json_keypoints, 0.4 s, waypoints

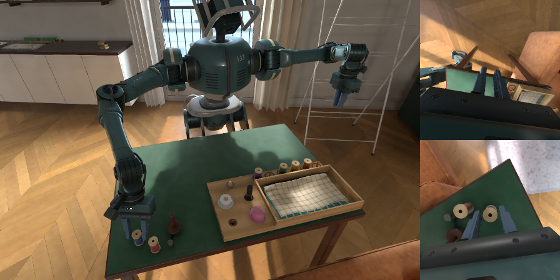R 618 -413 40, 28 -10 -96, -30 -96 1, 38. L 320 424 184, 1 1 -100, 100 1 1, 16. Base. Camera 1037 -274 666, -78 16 -61, 23 97 -3
{"right": {"points": [584.5, -400.9, 154.7, 626.5, -385.2, 39.7, 609.4, -440.3, 40.4]}, "left": {"points": [318.3, 423.1, 304.5, 337.5, 424.1, 184.7, 301.6, 423.8, 184.3]}, "base": [0.0, 0.0, 0.000]}

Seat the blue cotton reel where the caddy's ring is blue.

{"right": {"points": [584.5, -401.0, 154.6, 625.6, -388.1, 39.7, 610.3, -437.4, 40.3]}, "base": [0.1, -0.1, 0.000]}
